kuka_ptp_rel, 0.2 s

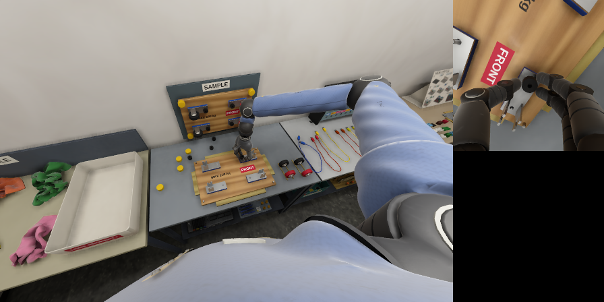R joints 79 44 -104 108 -71 -15 121, 665 -244 67, 1 -1 -100, 86 51 0, 26, tips 0 -24 176, 15 23 178, -15 25 178. Torso joints 856. Camera 130 -23 864, 60 -13 -79, -22 -98 0

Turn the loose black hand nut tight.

PTP_REL {A1 1.59, A2 -0.09, A3 -2.29, A4 0.22, A5 1.70, A6 0.67, A7 -20.81}
GRIP(27.4)
SET_thumb({thumb_x 0.0, thumb_y -0.9, thumb_z 0.1})
SET_index({index_x 0.0, index_y 2.7, index_z 0.1})
SET_torso({t1 0.9})
